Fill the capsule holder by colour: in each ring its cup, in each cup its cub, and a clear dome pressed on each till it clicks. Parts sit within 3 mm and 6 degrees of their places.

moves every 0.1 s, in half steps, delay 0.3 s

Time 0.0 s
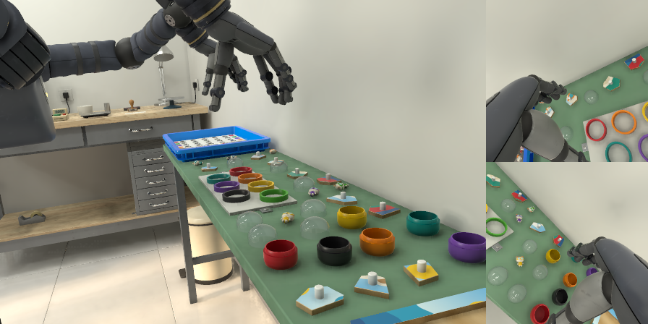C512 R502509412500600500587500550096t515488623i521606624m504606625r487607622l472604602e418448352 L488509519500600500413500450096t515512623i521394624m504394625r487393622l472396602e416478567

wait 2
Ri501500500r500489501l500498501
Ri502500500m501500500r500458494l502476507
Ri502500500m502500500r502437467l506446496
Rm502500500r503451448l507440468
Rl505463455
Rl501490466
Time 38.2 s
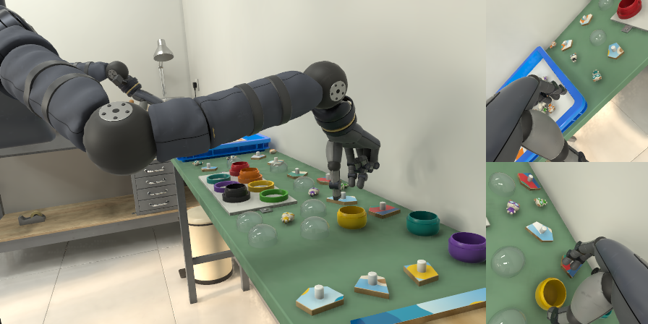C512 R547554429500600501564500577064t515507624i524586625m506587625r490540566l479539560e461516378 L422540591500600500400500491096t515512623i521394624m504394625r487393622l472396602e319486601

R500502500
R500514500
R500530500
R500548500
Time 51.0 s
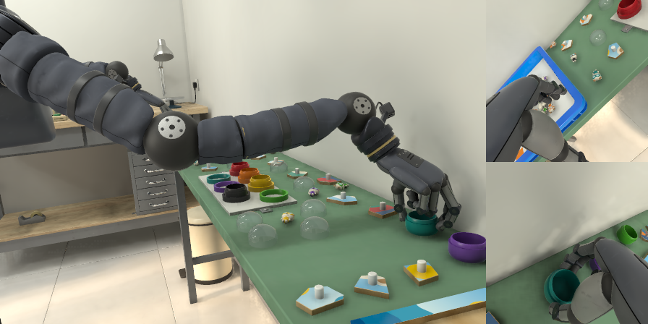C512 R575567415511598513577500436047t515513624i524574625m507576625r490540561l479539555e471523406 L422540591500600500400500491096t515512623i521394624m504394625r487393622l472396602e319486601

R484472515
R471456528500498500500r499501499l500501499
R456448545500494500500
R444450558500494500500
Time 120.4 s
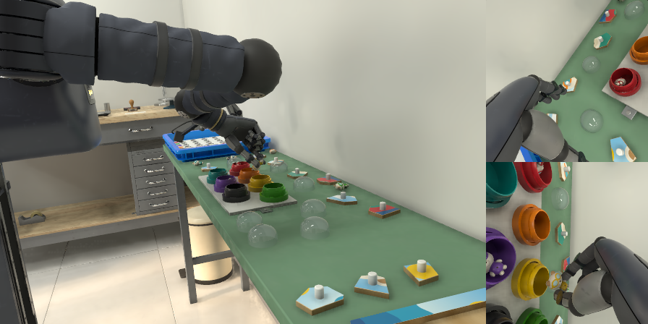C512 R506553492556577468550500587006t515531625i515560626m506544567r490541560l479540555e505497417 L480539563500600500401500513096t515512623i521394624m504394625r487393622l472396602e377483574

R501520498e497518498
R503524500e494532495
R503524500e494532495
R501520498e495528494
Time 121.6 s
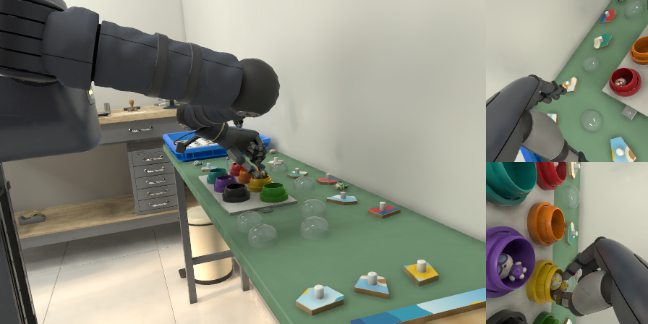C512 R507560492555577468550500587008t515530625i515562626m506544567r490541560l479540555e504505416 L480539563500600500401500513096t515512623i521394624m504394625r487393622l472396602e377483574

Rt500496499m500501503
Rm500501504r500500502
Rm500500502r500500502l500500502
Rt500500501i500499500m500499504r500499504l501499503
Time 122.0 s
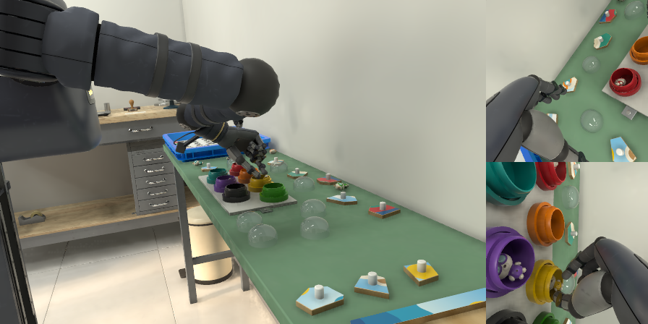C512 R507560493555577468550500587012t515528624i515565625m506544569r490541562l478540556e504505416 L480539563500600500401500513096t515512623i521394624m504394625r487393622l472396602e377483574

R498492499t501503500i501497500m500499502r500500502l501499502
R498486499m500500499r500500499l501500499
Rt500504499i500496499m500500497r500500497l500500497
R501496498m500500497r500500497
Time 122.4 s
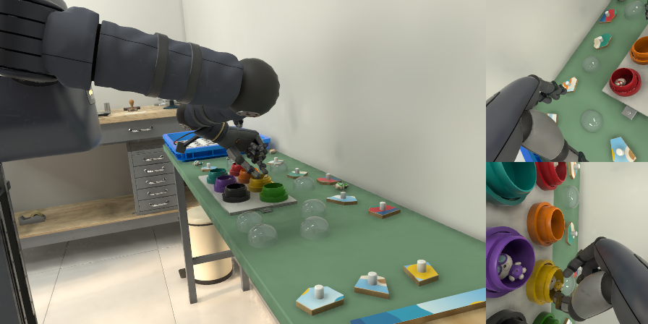C512 R507560492555577468550500587012t515528624i515566625m507543573r490540565l479539559e504505416 L480539563500600500401500513096t515512623i521394624m504394625r487393622l472396602e377483574

Rt499498501i499502501m500500502r500500502l500500502
Rt500497501m500500502l500500502
Rm500500502r500500502
R504496498500498500500m500500502r500500502l500500501
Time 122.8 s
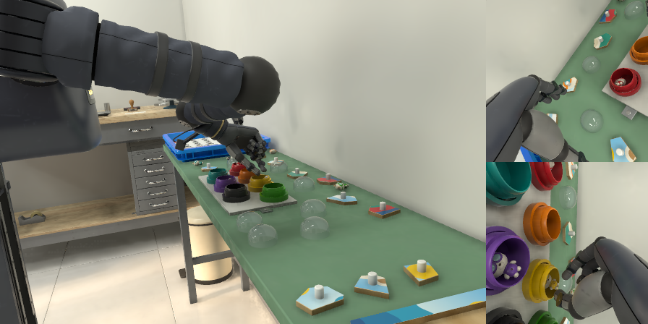C512 R507558492555577468550500587008t515530624i515563625m507543571r490540563l479540557e504504416 L480539563500600500401500513096t515512623i521394624m504394625r487393622l472396602e377483574

R511494498502494501500t500497500i500503500
R528494493502486507500t500493500i500506499
R543496490504478511500t500494500
R554498485506474515500i500503500
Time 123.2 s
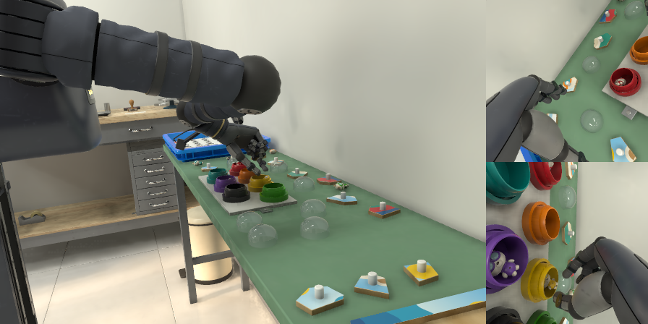C512 R508558492556577469548500588012t515528624i515567626m507543574r490540566l478540559e505504415 L480539563500600500401500513096t515512623i521394624m504394625r487393622l472396602e377483574

R559502485506470515500e524476422
R562502484506468515500
R562502484504468515500
R564502485502468517500
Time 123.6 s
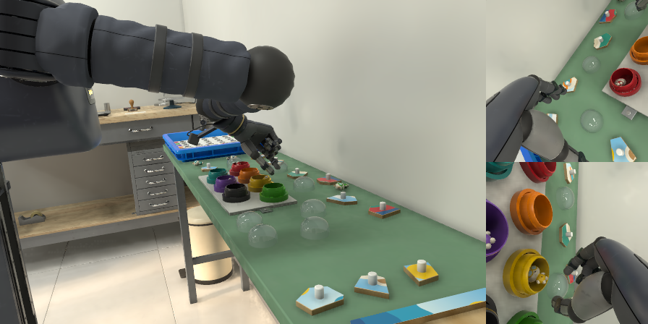C512 R518558490553583482531501595021t515522624i515572625m507543574r490540566l478540559e510500400 L480539563500600500401500513096t515512623i521394624m504394625r487393622l472396602e377483574

R564504485502466517500
R562504487502466517500
R562502487501468518500
R560500487501470516500
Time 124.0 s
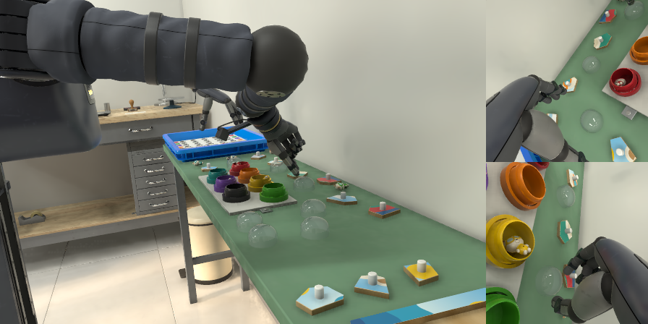C512 R532559487545589496507501600021t515522624i515572626m507543574r490540566l478540559e512494388 L480539563500600500401500513096t515512623i521394624m504394625r487393622l472396602e377483574

R558500489499472514500
R557502491498472513500
R556502489496470515500
R543504493498474513500
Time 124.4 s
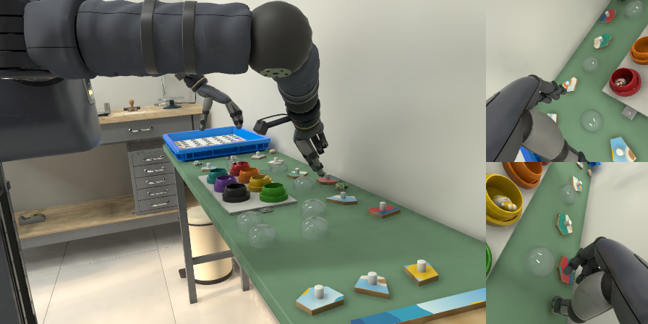C512 R545559485535594504485501599021t515522624i515572626m507543574r490540566l478540559e512490387 L480539563500600500401500513096t515512623i521394624m504394625r487393622l472396602e377483574

R528502496500482507500
R514500498500490503500
hold
hold
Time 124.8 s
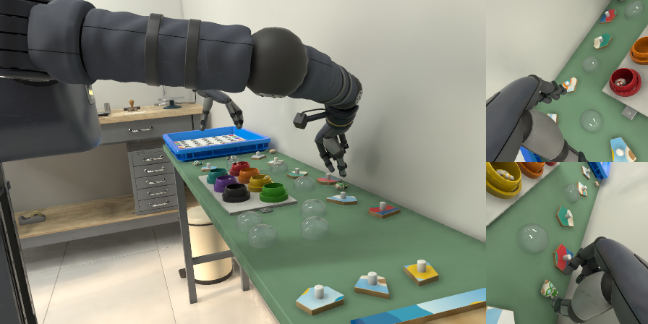C512 R554560483525596508468500595021t515522624i515572626m507543574r490540566l478540559e511497392 L480539563500600500401500513096t515512623i521394624m504394625r487393622l472396602e377483574

hold
R500510500
R500524500
R498538499
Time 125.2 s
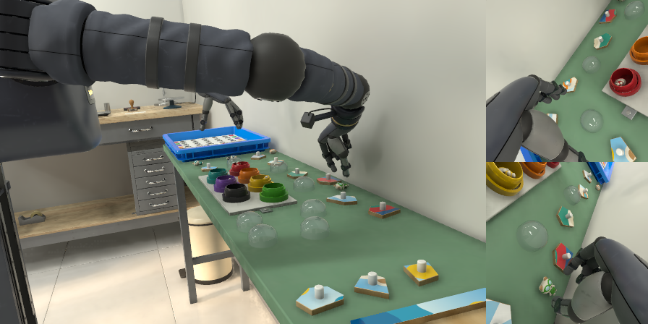C512 R554560483524597509466500594021t515522624i515572626m507543574r490540566l478540559e511498393 L480539563500600500401500513096t515512623i521394624m504394625r487393622l472396602e377483574

R498542499
R500534500e497512510
R500518500
R500506500
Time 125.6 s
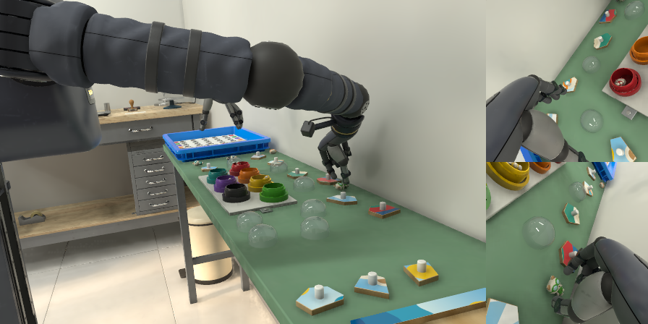C512 R554567483524597509466500594021t515522624i515572626m507543574r490540566l478540559e510502394 L480539563500600500401500513096t515512623i521394624m504394625r487393622l472396602e377483574

hold
hold
Rt500505500i500495500
Rt500506500i500494500
Ri500494500
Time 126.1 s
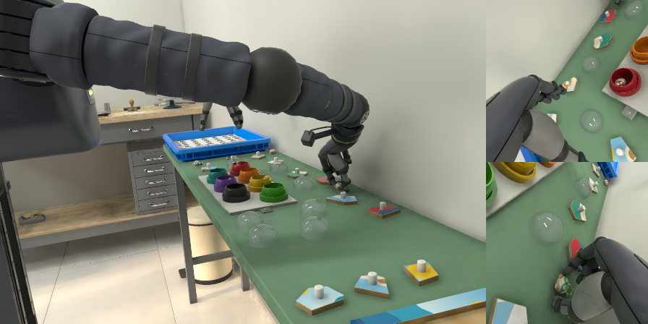C512 R554569483524597509467500594021t515522624i515572626m507543574r490540566l478540559e510502395 L480539563500600500401500513096t515512623i521394624m504394625r487393622l472396602e377483574

Rt500505500i500494500
Rt500504500i501493500
Rt500504500i501493500
Rt500503499i501494498r500500499
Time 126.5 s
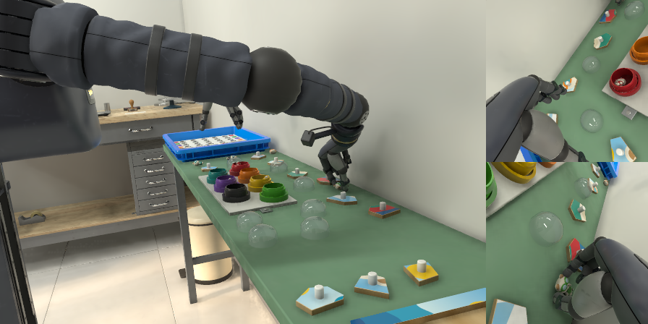C512 R554569483524597509467500594012t515528624i515566626m507543574r490540566l478540559e510502395 L480539563500600500401500513096t515512623i521394624m504394625r487393622l472396602e377483574

Rt501504499m500500497r500500497l501500498
hold
Ri500497499m500500497r500500497l500500497
Rm500500497
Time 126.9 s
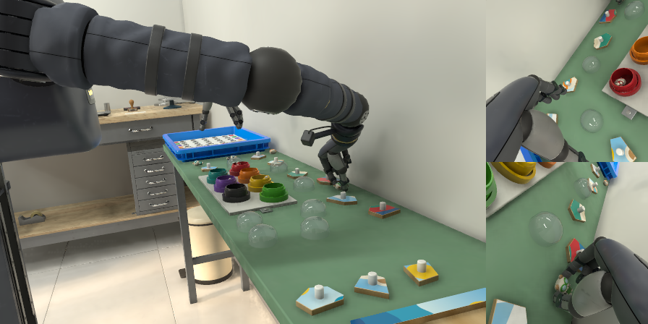C512 R554569483524597509467500594011t515528625i515563626m507543573r490540565l479540559e510502395 L480539563500600500401500513096t515512623i521394624m504394625r487393622l472396602e377483574

hold
Rr500501498l500500499
hold
R499496502
R494490505500502500500
R481472516500512500500
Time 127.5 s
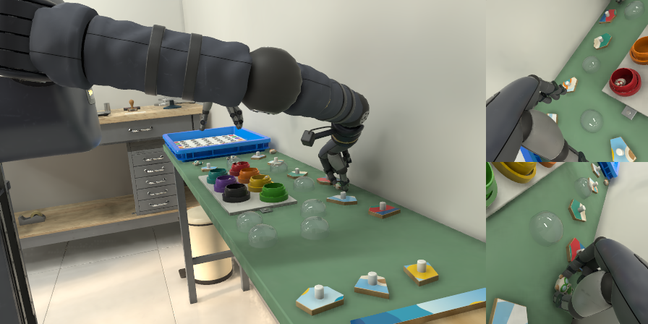C512 R554569483524597509467500594011t515528625i515564625m507544569r490541561l478540555e510502395 L480539563500600500401500513096t515512623i521394624m504394625r487393622l472396602e377483574

R465456529500522500500
R450446543500530500500
R440452550500536500500
R435472553500538500500
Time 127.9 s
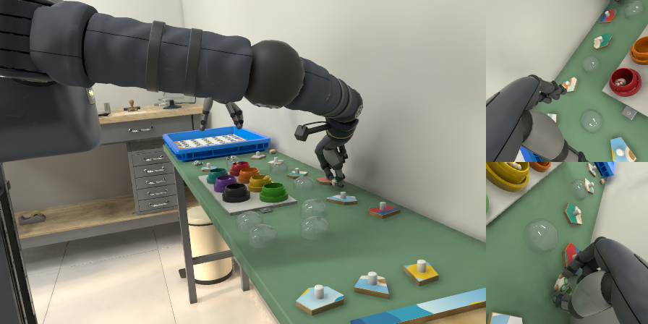C512 R550564486525597507475500597011t515528625i515564625m507544569r490541561l478540555e511497394 L480539563500600500401500513096t515512623i521394624m504394625r487393622l472396602e377483574

R433498555499538502500e495460549 Le502500501
R435526553500540503500e489498557
R439544551502540501500
R450548543501532498500
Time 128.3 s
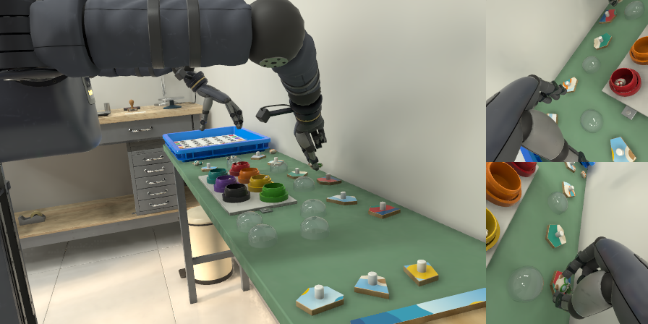C512 R537558497526597499501501600011t515528625i515564625m507544569r490541561l478540555e511484400 L480539563500600500401500513096t515512623i521394624m504394625r487393622l472396602e377483574

R464542531501524498500
R482528517
R494514505500504500500
hold
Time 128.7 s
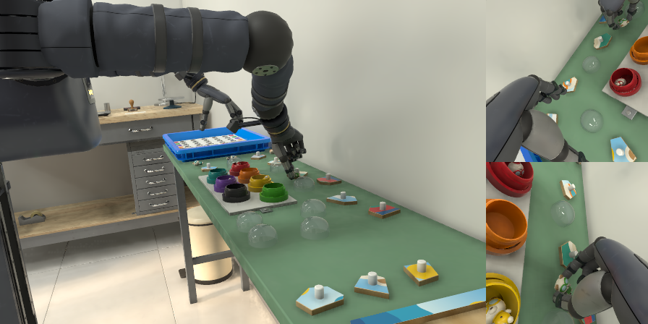C512 R526568506525597493524500597011t515528625i515564625m507544569r490541561l478540555e508490411 L480539563500600500401500513096t515512623i521394624m504394625r487393622l472396602e378483574

hold
hold
Rt500504499i500497500
Rt500501500i500499500
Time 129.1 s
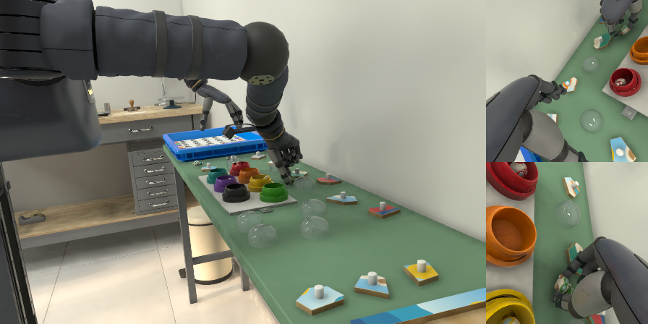C512 R526569507525596493526500597010t515528625i515564625m507544569r490541561l478540555e508492413 L480539563500600500401500513096t515512623i521394624m504394625r487393622l472396602e378483574

Rt500499500i500501500
Rt500498500i500502500
Rt500496500i500503500
Rt500495500i500505500
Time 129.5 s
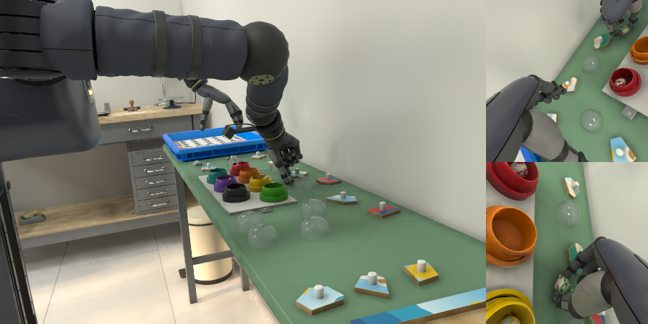C512 R525569507525596493526500597012t515527625i515565626m507544569r490541561l478540555e508492413 L480539563500600500401500513096t515512623i521394624m504394625r487393622l472396602e377483574

Rt500495500i500508500m500500502r500500502l500500502
Rt500497500i500508500m500499503l501499502
Rm500499503r500500503l501499503
Rm499500503l500500502
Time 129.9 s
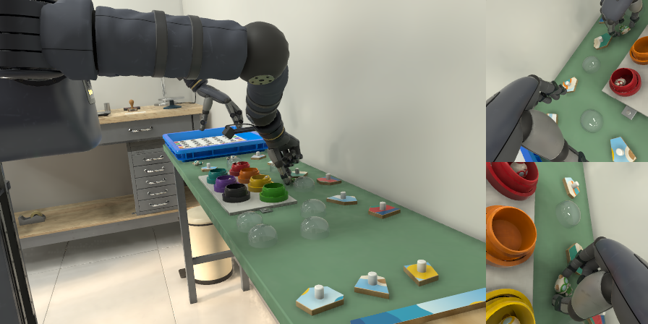C512 R525569507525596493526500597019t515522625i515569626m507543569r490541561l478540556e508492413 L480539563500600500401500513096t515512623i521394624m504394625r487393622l472396602e377483574

Rr500500502
R500492500r500500502l500500501
R500480500t500506500i500497500m500501501r500499502
R502462501502502504500i500495500
R504450498503502510500i500495500
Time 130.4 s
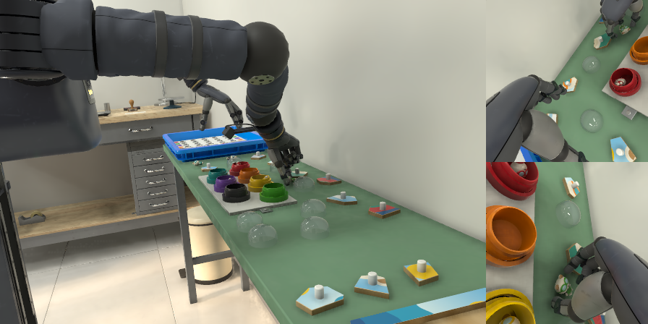C512 R525569507525597493526500597023t515521625i515574626m506543573r490541565l478539559e508492413 L480539563500600500401500513096t515512623i521394624m504394625r487393622l472396602e377483574

R511454496504500518500i500494500
R514470495505500526500t500504499i500496499r500500499
R516488495509500532500t500505499i500496499m500500497r500500498l500501498e505508484
R518502496510500533500t500499500i500499500m500500501r499500500l500500501
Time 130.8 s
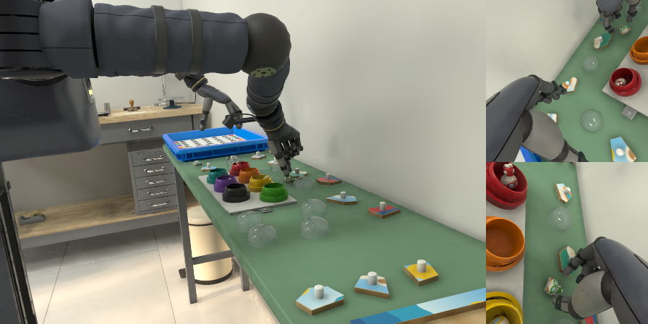C512 R526561507521598494526500596015t515527625i515570626m506544574r491540566l479539559e509487410 L480539563500600500401500513096t515512623i521394624m504394625r487393622l472396602e377483574

R515510496508500526500t500498500m500500501l500500501
R508510496505500516500r500500501
Rt500499500
R500502500
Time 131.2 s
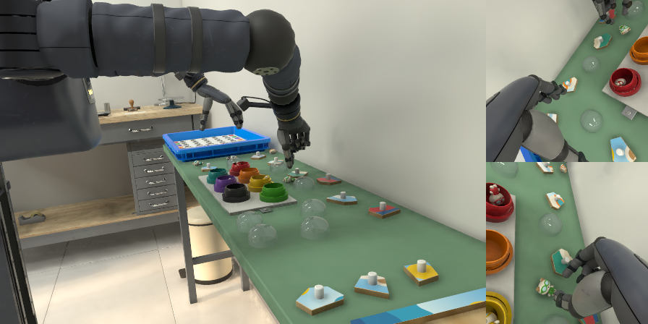C512 R529559506498600500526500596011t515529624i516566625m506544574r490540565l478539559e510491407 L480539563500600500401500513096t515512623i521394624m504394625r487393622l472396602e377483574

R500500500500500500500
R500500500
hold
R500502500
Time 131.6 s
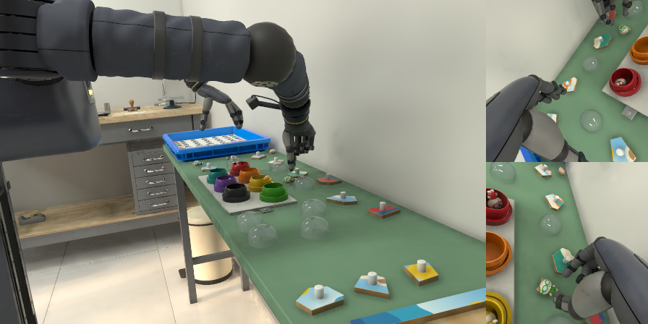C512 R529560506494600502526500597013t515527624i516567625m506544574r490540566l478539560e509493406 L480539563500600500401500513096t515512623i521394624m504394625r487393622l472396602e377483574

R498512499500498500500
R498522499500496500500
R500536500500496500500
R500542500
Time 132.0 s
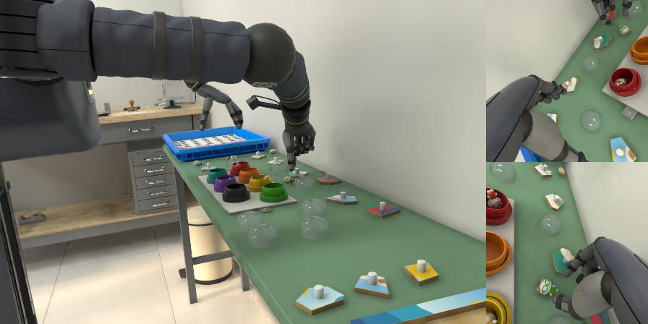C512 R529561506493600502526500597013t515527624i516567625m506544574r490540566l478539560e509494407 L480539563500600500401500513096t515512623i521394624m504394625r487393622l472396602e377483574

R498534499
R500518500
R500506500
hold
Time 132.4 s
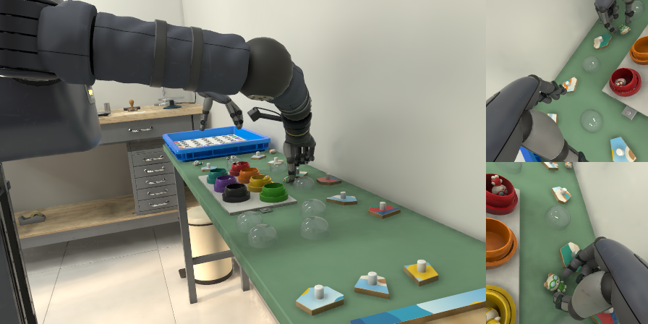C512 R529569506493600502524500597013t515527624i516567625m506544574r490540566l478539560e508499408 L480539563500600500401500513096t515512623i521394624m504394625r487393622l472396602e377483574

Ri499500500
hold
Rt500504500i500496500
Ri500495500
R501502498t500504500i500495500
Rt500504500i500495500
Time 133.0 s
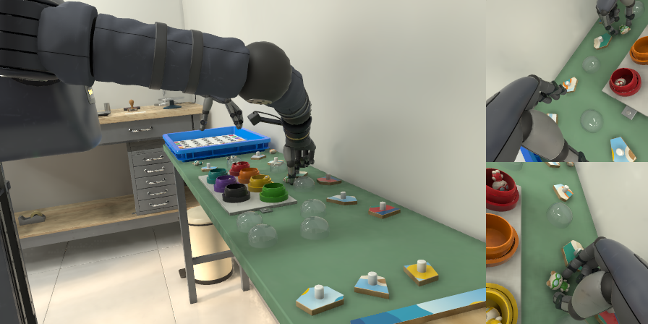C512 R529569506493600502524500597012t515528624i515566625m506544574r490540566l478539560e508500408 L480539563500600500401500513096t515512623i521394624m504394625r487393622l472396602e377483574

Rt500504500i501495500
Rt500503499i501495498m500500499
Rt501503499i501494498m500500497r500500497l501500498
R498498499t501506498i501493498
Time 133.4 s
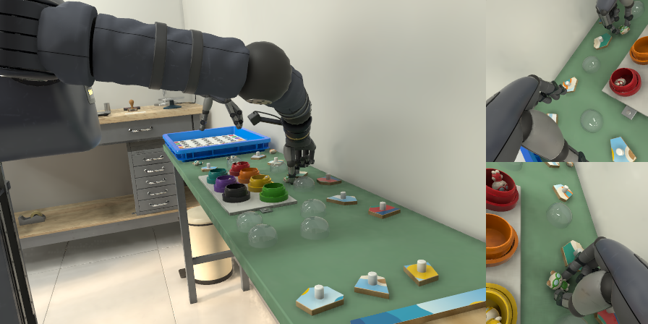C512 R529569506493600502524500597006t515532625i515562626m506544574r490540566l478539560e508500408 L480539563500600500401500513096t515512623i521394624m504394625r487393622l472396602e377483574

R498492499m500500497r500500497l501500497
R496480492498500496500m500500497r500500497e508474493
R490470483497500490500m500500497l500501498e513454482
R481460468496502479500e517436468
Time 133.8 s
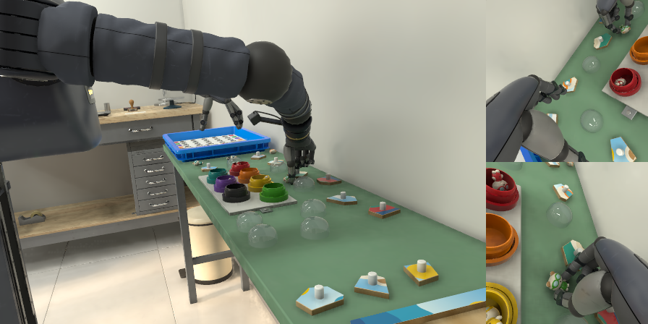C512 R529569506493600502524500597006t515532624i516561626m506544571r490540563l479539557e508499407 L480539563500600500401500513096t515512623i521394624m504394625r487393622l472396602e377483574

R475456453492504471500m500500498r500501499l500501499
R469462444490506467500
R468474443491506466500
R467482445489506464500
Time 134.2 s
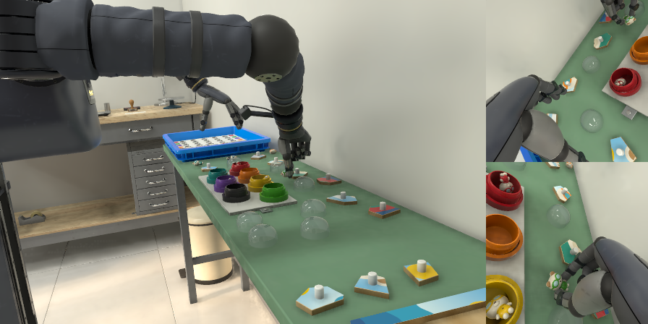C512 R526561499508600498525500597006t515532624i516561626m506544568r490540561l479540555e511487401 L480539563500600500401500513096t515512623i521394624m504394625r487393622l472396602e377483574

R469486444489506464500
R469490444489506464500
R469490444489504464500
R470488447488504466500
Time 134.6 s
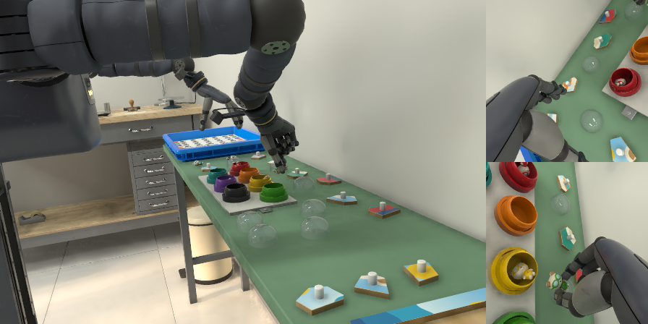C512 R520557487533594490530500595006t515532624i516561626m506544567r490541561l479540555e512480395 L480539563500600500401500513096t515512623i521394624m504394625r487393622l472396602e377483574

R473490449487506468500
R479494462491504476500e498490516
R485498476494502485500
R494500488495502494500
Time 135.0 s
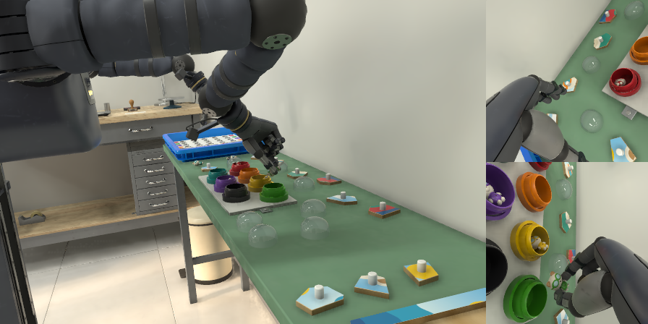C512 R514554475555581481533500594006t515532624i516561626m506544567r490541561l479540555e512479395 L480539563500600500401500513096t515512623i521394624m504394625r487393622l472396602e377483574

hold
R500500500
hold
hold
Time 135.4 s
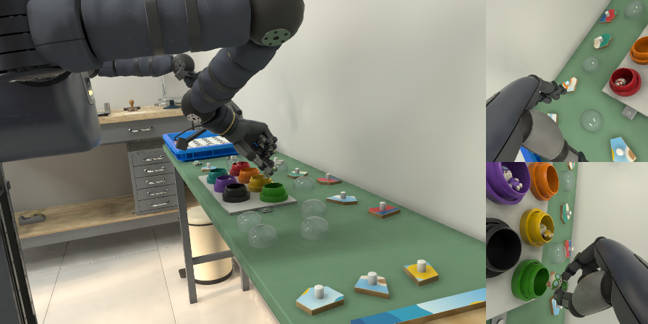C512 R513553472560577478535500594006t515532624i516561626m506544567r490541561l479540555e512478397 L480539563500600500401500513096t515512623i521394624m504394625r487393622l472396602e377483574

hold
R500506500500500497500
R502512501499500494500
R503520500
R503526500500500497500e500532500 Le500498500
R501526498500500497500e500540497
